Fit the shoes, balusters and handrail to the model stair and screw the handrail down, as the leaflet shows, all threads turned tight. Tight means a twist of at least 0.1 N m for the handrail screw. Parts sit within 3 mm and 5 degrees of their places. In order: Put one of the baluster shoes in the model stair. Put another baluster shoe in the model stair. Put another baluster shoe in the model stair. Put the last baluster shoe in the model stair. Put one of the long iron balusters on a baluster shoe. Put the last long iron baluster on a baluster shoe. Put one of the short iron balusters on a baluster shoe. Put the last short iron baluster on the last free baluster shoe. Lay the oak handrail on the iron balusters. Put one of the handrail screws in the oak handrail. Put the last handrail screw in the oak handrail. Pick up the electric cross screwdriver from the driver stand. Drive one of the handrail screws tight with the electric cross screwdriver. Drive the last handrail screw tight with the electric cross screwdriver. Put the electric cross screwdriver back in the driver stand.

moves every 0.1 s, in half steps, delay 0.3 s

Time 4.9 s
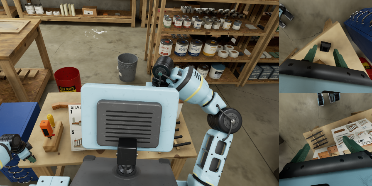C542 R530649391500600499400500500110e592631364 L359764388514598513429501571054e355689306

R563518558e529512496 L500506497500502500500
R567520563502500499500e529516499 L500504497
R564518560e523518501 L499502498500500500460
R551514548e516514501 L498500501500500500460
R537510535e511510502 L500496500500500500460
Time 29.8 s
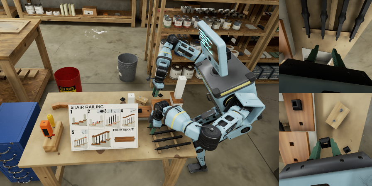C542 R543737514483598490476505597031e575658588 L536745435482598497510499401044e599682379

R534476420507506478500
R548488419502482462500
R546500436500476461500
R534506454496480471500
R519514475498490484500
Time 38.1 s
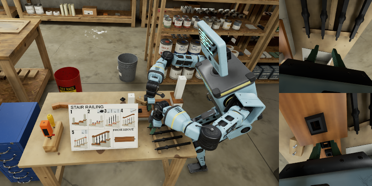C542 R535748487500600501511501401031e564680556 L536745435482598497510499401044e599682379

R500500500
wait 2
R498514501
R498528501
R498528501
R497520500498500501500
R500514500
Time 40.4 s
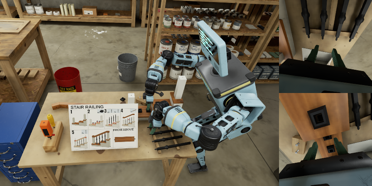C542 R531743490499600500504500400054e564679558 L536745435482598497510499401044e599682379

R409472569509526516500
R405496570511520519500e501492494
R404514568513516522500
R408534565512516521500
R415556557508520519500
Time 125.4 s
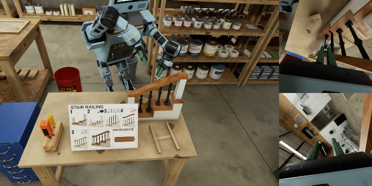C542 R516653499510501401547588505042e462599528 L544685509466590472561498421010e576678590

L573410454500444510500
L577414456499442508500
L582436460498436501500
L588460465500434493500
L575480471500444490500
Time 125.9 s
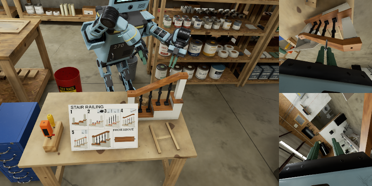C542 R516653499510501400547588505042e462599528 L563659497476588459591506459010e575657584

L555494481500458490500
L532510490500476493500
L512518496499490496500
L504516499
hold
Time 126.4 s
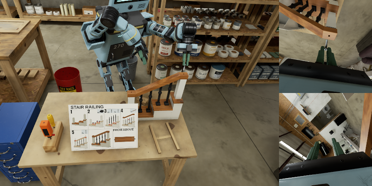C542 R516653499510501400547588505042e462599528 L581652489502588453600501507010e571642582

hold
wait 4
L500502500
L500506500
L502510499501500502500
L502512499
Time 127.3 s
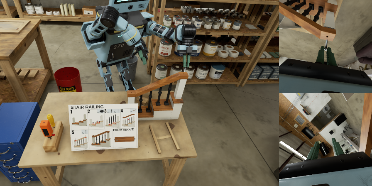C542 R516653499510501401547588505042e462599528 L582654489505588453600500509010e571644582

L500510500
L500510500
L500510500
L500510500
L500510500
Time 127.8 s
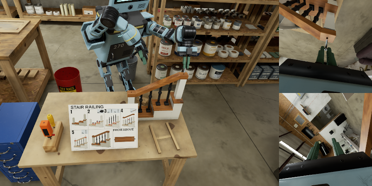C542 R516653499510501401547588505042e462599528 L582656489504588454600501509010e571646582

L500512500
L500512500
L500510500
L500510500
L501510502
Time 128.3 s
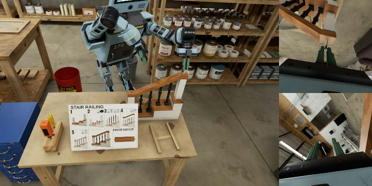C542 R516653499510501401547588505042e462599528 L582659489504588454600501509010e572648582

L501510502
L500510503
L500512503
L501510502
L500510500
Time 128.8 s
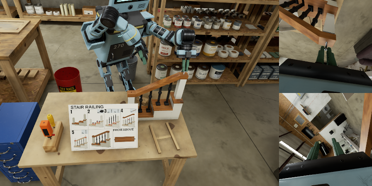C542 R516653499510501401547588505042e462599528 L582662489504588454600501509010e573650583

L500510500
L500512500
L500510500
L500506500
L500502500
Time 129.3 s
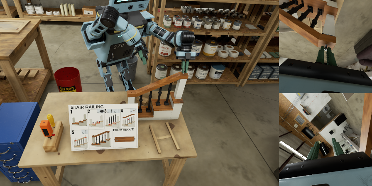C542 R516653499510501401547588505042e462599528 L582665489504588454600501509010e574653583

hold
hold
L500500500498500501514
hold
hold
hold
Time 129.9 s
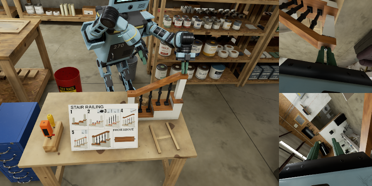C542 R516653499510501401547588505042e462599528 L582667489504588454600501509010e574654583

L500490500
L500472500
L500452500
L500436500
L498436501
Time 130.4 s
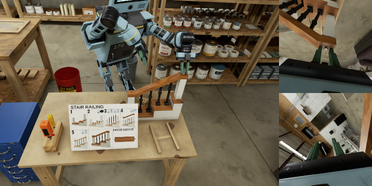C542 R516653499510501401547588505042e462599528 L582665489503588453600501510024e574652583

L498448501
L500464500
L502476499
L500486500
L500494500
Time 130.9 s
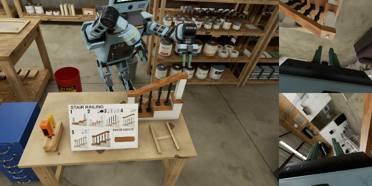C542 R516653499510501400547588505042e462599528 L582650490503588453600501509024e570641581

hold
hold
B499498500
B498492501
B496484502
B494476503
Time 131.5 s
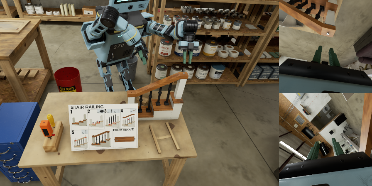C542 R516653499510501401547588505042e462599528 L582648489503588453600501509024e569639581

B492471504
B492470504
B492472504
B494477503
B496484502
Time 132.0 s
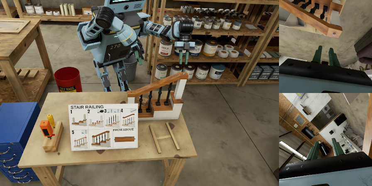C542 R508653496511501401547588506042e453599525 L574648487504588453599501510024e560639579

B498493501
hold
hold
R509526509511498502486 B500500500
R512558514526496502500
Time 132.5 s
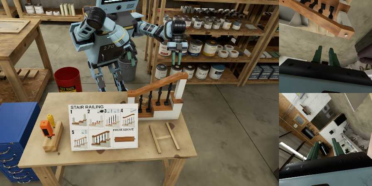C542 R498653492512501401547588506042e444599521 L564648484505588453599501511024e550639576

R518588522537494501500
R526608530547492501500
R531620537552492500500
R526622538553494499500
R522624538555494498500
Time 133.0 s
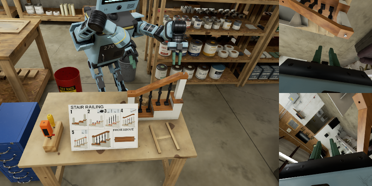C542 R501664496514517403546586522028e445604518 L565648484504588453599501511024e550639576

R519624538554496496500
R519622538554498496500
R519620541554498496500
R520620542555498498500
R521618544554496501500
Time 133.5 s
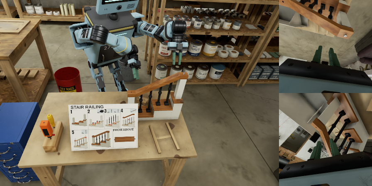C542 R508698506520561423545564563028e448621507 L565648484504588453599501511024e550639576

R521614544553494502500
R521606544550492501500
R518586536543494502500
R514564527533496501500
R508542519521496502500
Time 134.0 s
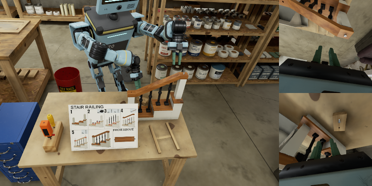C542 R514730517522590463544525586028e446644499 L565648484504588453599501511024e550639576

R504526512513498501500
R502512506
hold
hold
hold
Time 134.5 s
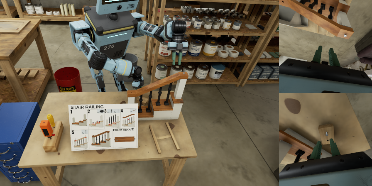C542 R517746524521597489541501591028e444658498 L565648485504588453599501511024e550639576

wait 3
R507512503503498500500
R512524506
R509530506
R503528500
R498524501
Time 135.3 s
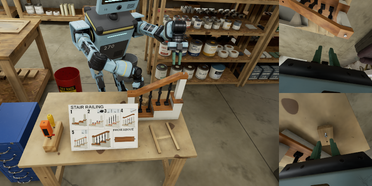C542 R518749525521597491540499592028e445659499 L565648485504588453599501511024e550639576

R498516501
R500508500
hold
R500500500
hold
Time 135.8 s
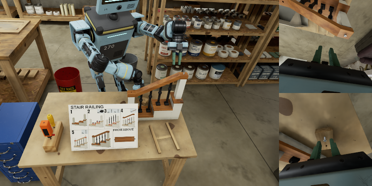C542 R519755525521597491540499592028e446664500 L565648484504588453599501511024e550639576

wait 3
R500508500499500498500
R499514498
R500512500
R502504499498500501472
hold
hold
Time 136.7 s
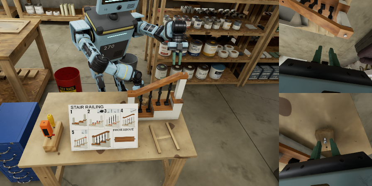C542 R518757525522597491540500592028e446665500 L565648485504588453599501511024e550639576

hold
R500494500
R500474500
R499448498502502499500
R497422492503506500500
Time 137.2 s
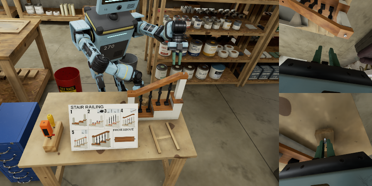C542 R519757525522597490540500592010e447665501 L565648484504588453599501511024e550639576

R493404480501512502500e480434482
R489396464500522500500e476428483
R487396450500530500500
R485398444500534500500
R484398443498536501500
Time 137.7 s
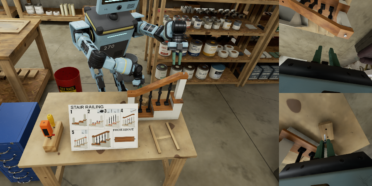C542 R518738522521597489546500589010e444655498 L565648484504588453599501511024e550639576

R479400439501544502500
R475404437503552500500
R470412433502564499500
R463420430502574499500e466452497
R459432424502570499500e462460498
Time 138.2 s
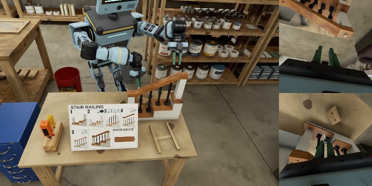C542 R513710507516597483575499566010e434638494 L565648485504588453599501511024e550639576

R456444421500556500500e466472497
R462466429498534501500
R470490443496514505500
R483502465
R494516487
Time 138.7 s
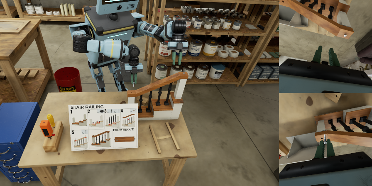C542 R501691485504597477599499512010e423627492 L565649485504588453599501511024e550640576

R500514500
R501506502
hold
hold
hold
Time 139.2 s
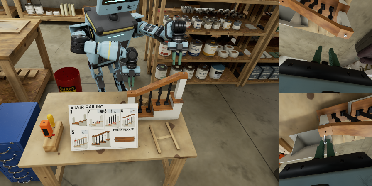C542 R499693481502597476599500511010e421628492 L565648484504588453599501511024e550639576

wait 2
R500502500
R503506500
R506508501
R506510501500500503500
R504510502
R503510500
R502510499
R500512500
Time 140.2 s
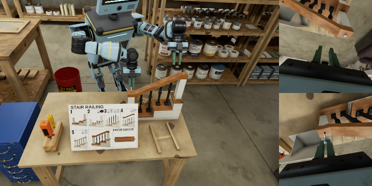C542 R500694481501597476599501511010e423629492 L565648484504588453599501511024e550639576

R500512500
R500510500
R500510500
R500510500
R500510500
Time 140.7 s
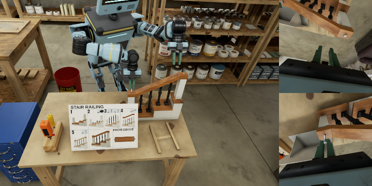C542 R500697481501597476599502511010e424631492 L565648484504588453599501511024e550639576

R501512502
R501512502
R501510502
R501510502
R501512502
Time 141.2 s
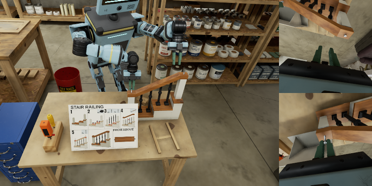C542 R500700481501597476599502511010e424632491 L565648485504588453599501511024e550639576

R500512500
R500510500
R500510500
R500510500
R500508500
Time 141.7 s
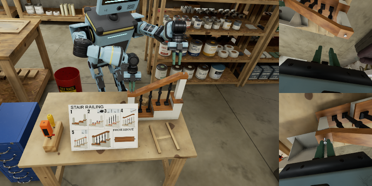C542 R500703481501597476599502511010e424634491 L565648485504588453599501511024e550639576

hold
hold
hold
R500500500500500500514
hold
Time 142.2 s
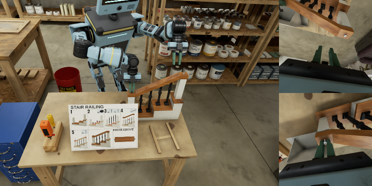C542 R500705481501597476599502511010e425635491 L565648485504588453599501511024e550639576

hold
hold
R496486498500500500540
R489464495500500500540
R466454480500500500528
R431464458e429478489
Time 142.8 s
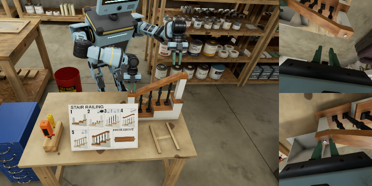C542 R500705481501597476599502511024e425635491 L565648485504588453599501511024e550639576

R407478441e405486486
R399482437499502498500e397494489
R396486436e396500495
R396484436
R396490436
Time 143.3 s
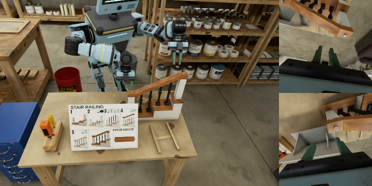C542 R487696473501597476599501511066e410630489 L565647485504588453599501511024e550639576

R396494436500500500500
R396496436
R396500436e424516517
R398504435e431516520
R398508435e436520521
